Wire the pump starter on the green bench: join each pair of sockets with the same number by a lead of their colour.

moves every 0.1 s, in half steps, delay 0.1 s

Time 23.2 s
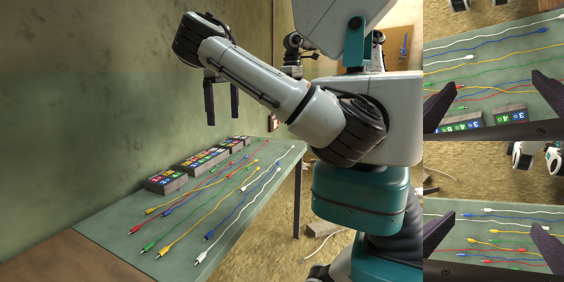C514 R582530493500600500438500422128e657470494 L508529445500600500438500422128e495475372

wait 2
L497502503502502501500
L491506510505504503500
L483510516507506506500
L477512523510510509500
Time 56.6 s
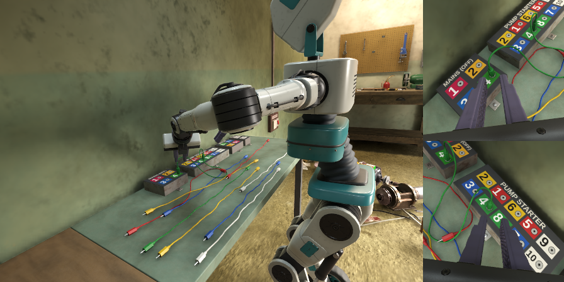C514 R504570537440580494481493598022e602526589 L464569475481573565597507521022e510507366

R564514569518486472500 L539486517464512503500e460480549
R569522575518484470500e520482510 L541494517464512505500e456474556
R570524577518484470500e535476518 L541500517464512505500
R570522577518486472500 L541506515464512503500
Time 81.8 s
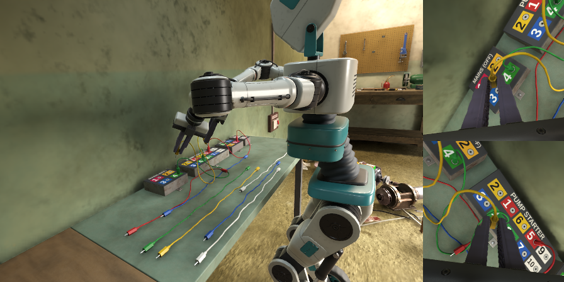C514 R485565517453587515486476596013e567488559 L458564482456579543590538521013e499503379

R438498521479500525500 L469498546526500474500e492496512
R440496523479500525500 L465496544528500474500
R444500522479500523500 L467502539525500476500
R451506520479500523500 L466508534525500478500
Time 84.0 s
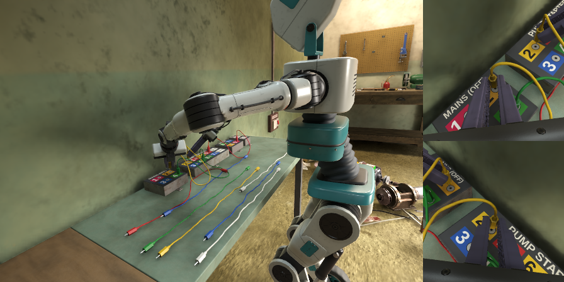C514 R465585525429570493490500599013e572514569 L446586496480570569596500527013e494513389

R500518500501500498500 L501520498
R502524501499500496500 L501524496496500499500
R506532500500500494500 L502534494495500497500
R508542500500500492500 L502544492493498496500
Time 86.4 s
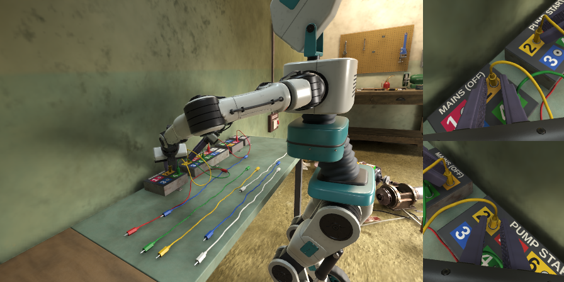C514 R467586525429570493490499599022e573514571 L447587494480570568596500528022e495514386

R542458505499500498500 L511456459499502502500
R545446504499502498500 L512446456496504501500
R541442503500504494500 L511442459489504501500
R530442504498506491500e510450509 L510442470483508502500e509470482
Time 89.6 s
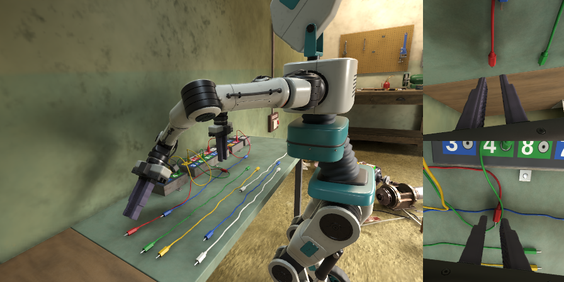C514 R507590510500600500564500577022e564508557 L430592405460571442583500444022e493506391

R500514500 L500506500500500500500
R500504500
hold
hold
R500504500500500500497
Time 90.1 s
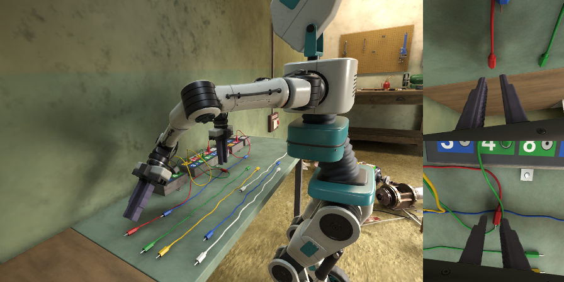C514 R507592510500600500564500577022e564509557 L430592405460571442583500444022e493506391

R502508501
R506516502500502500500
R508522502
R508524500500502500500
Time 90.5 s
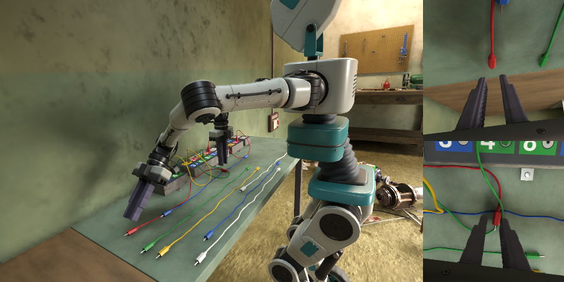C514 R508595510500600500565500576019e564510558 L430592405460571442583500444022e493506391

R506524500500504500500
R504524501
R504522501
R502520501
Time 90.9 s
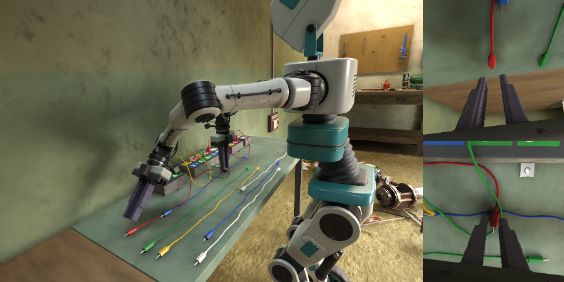C514 R509600510500600500566500575019e564513558 L430592405460571442583500444022e493506391

R500516500
R500512500
R500508500
R500504500
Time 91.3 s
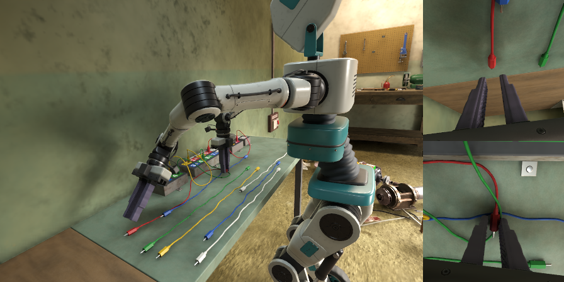C514 R510603510500600500566500575019e564515557 L430592405460571442583500444022e493506391

hold
R500502500500500500481
hold
hold
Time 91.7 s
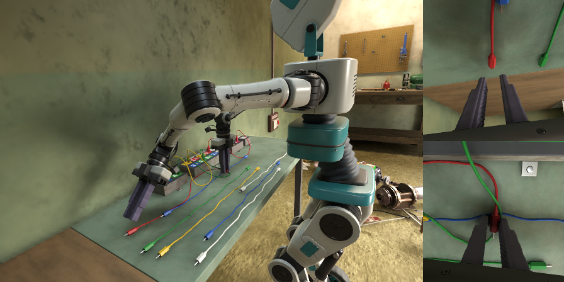C514 R509604510500600500566500575019e564515557 L430592405460571442583500444022e493506391

hold
hold
hold
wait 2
R501500498
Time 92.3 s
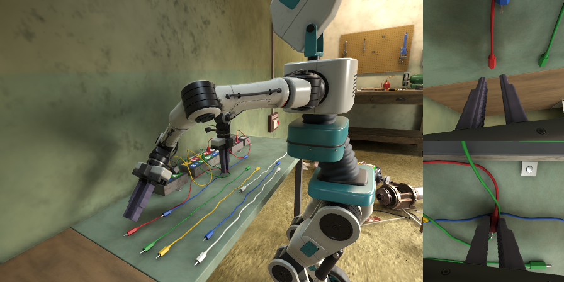C514 R510604511500600500566500575013e564515557 L430592405460571442583500444022e493506391

R503496497
R506488493500498500500
R508484492500494500500
R515484490500486500500
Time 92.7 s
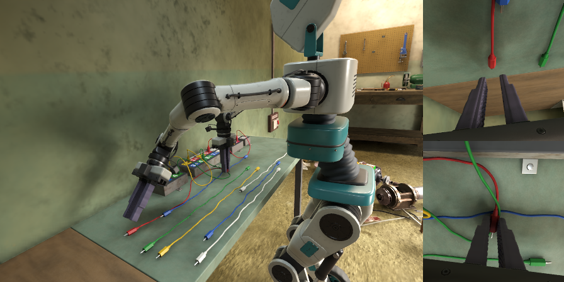C514 R511601509500600500564500577013e564513558 L430592405460571442583500444022e493506391

R521486485500478500500
R523488485500472500500
R525492486501468498500
R525494492501468498500
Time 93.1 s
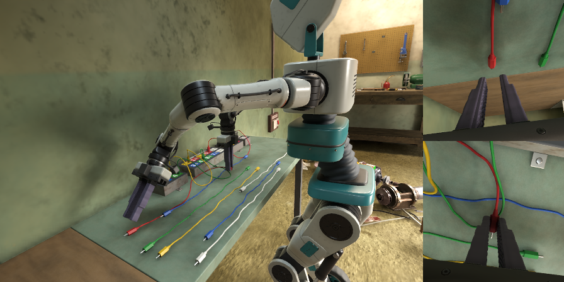C514 R516599506500600500548500588013e565511559 L430592405460571442583500444022e493506391

R524496496500468500500
R523498500498468499500e508488515
R520500501498472499500
R516498502500480500500
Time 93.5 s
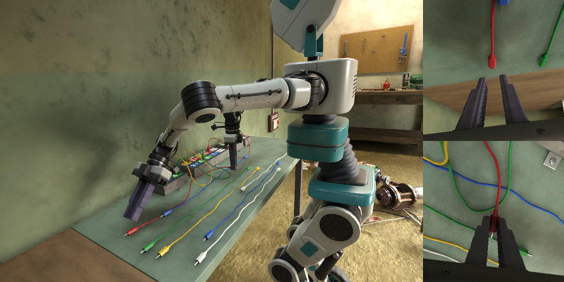C514 R521598506500600500525500597013e567509562 L430592405460571442583500444022e493506391

R510498501500486500500
R504500501501492498500
hold
hold
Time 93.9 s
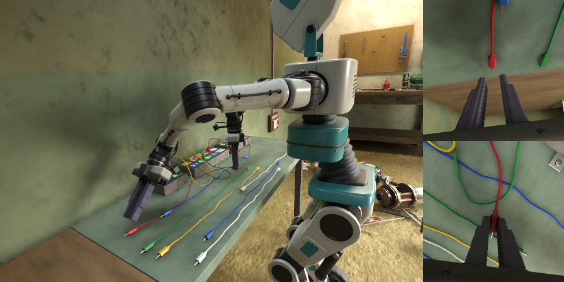C514 R522598506501600500519500598013e567509562 L430592405460571442583500444022e493506391

R503500503499496502500
R504500507499488502500
R507500512500478500500
R508502515501470498500
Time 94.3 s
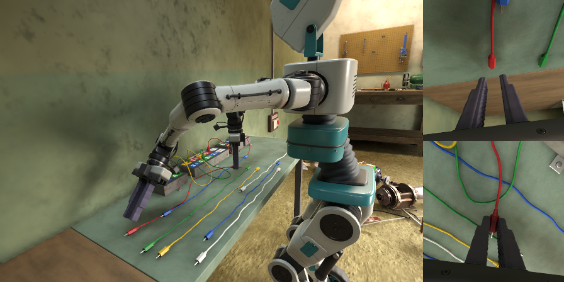C514 R523598508500600500509500600013e568509564 L430592405460571442583500444022e493506391

R512502518500466500500
R512500518500464500500
R512500518500464500500
R511502520500464500500
